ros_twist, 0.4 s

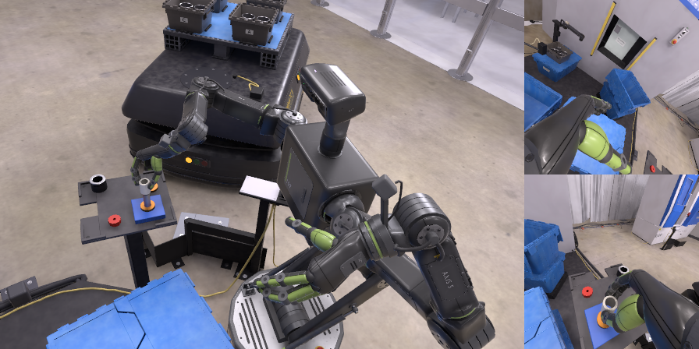R 517 -140 1047, 29 32 -90, 75 -66 0, 23, tips 15 28 124, 24 65 125, 6 66 125, -10 43 56, -22 42 51. L 337 380 1340, 57 -70 -43, -65 -70 28, 96, tips 15 12 123, 21 -106 124, 4 -106 125, -13 -107 122, -28 -104 102. Base. Camera 528 706 1840, -30 -68 -67, -94 32 10

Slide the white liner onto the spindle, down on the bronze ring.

right_twist: {linear: {x: -0.002, y: -0.002, z: -0.028}, angular: {x: -0.02, y: 0.01, z: 0.00}}
right_gripper: {position: 0.008}
right_thumb: {thumb_x: 0.000, thumb_y: 0.000, thumb_z: 0.000}
right_index: {index_x: 0.000, index_y: 0.000, index_z: 0.000}
right_middle: {middle_x: 0.000, middle_y: 0.000, middle_z: 0.000}
right_ring: {ring_x: 0.000, ring_y: 0.000, ring_z: 0.000}
right_little: {little_x: 0.000, little_y: 0.000, little_z: 0.000}
left_twist: {linear: {x: 0.000, y: 0.000, z: 0.000}, angular: {x: 0.00, y: 0.00, z: 0.00}}
left_gripper: {position: 0.096}
left_thumb: {thumb_x: 0.000, thumb_y: 0.000, thumb_z: 0.000}
left_index: {index_x: 0.000, index_y: 0.000, index_z: 0.000}
left_middle: {middle_x: 0.000, middle_y: 0.000, middle_z: 0.000}
left_ring: {ring_x: 0.000, ring_y: 0.000, ring_z: 0.000}
left_little: {little_x: 0.000, little_y: 0.000, little_z: 0.000}
cmd_vel: {linear: {x: 0.000, y: 0.000}, angular: {z: 0.000}}
